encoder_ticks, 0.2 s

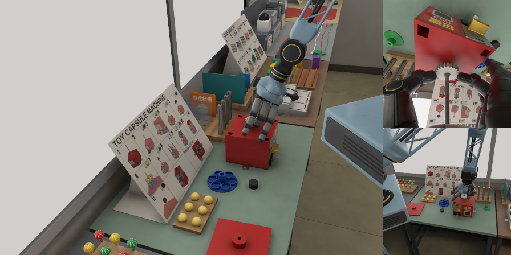R joints 22 53 32 123 -52 0 -107, 616 162 150, 16 41 -90, -91 41 3, 44, tips 0 -35 159, 30 95 176, 0 32 160, -30 95 176. Torso joints 696. Camera -342 672 785, 82 -24 -52, -32 -94 -7
2296,2649,2407,3450,1451,2049,836,44,0,-35,159,30,95,176,0,32,160,-30,95,176,696

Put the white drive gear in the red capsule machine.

2292,2651,2401,3450,1451,2044,836,29,0,-17,151,30,95,176,0,7,148,-30,95,176,696
